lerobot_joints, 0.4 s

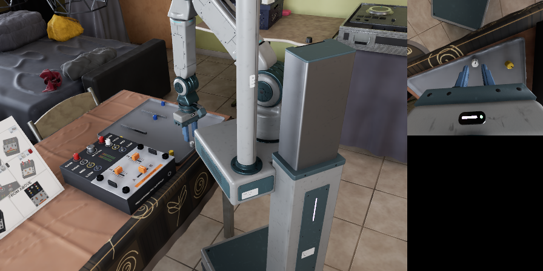R joints -35 38 0 139 8 3 6, 325 183 52, 0 1 -100, -36 93 0, 29. Torso joints 548. Base. Camera -800 528 842, 78 -28 -56, -37 -93 -6
{"j1.pos": -34.8, "j2.pos": 38.2, "j3.pos": -0.3, "j4.pos": 138.8, "j5.pos": 7.9, "j6.pos": 2.7, "j7.pos": 5.9, "grip.pos": 27, "t1.pos": 548.1, "forward.pos": 0.0, "left.pos": 0.0, "turn_left.pos": 0.0}

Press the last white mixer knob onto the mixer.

{"j1.pos": -34.5, "j2.pos": 40.2, "j3.pos": 0.0, "j4.pos": 138.4, "j5.pos": 7.9, "j6.pos": 1.2, "j7.pos": 5.9, "grip.pos": 24, "t1.pos": 548.0, "forward.pos": 0.0, "left.pos": 0.1, "turn_left.pos": 0.0}
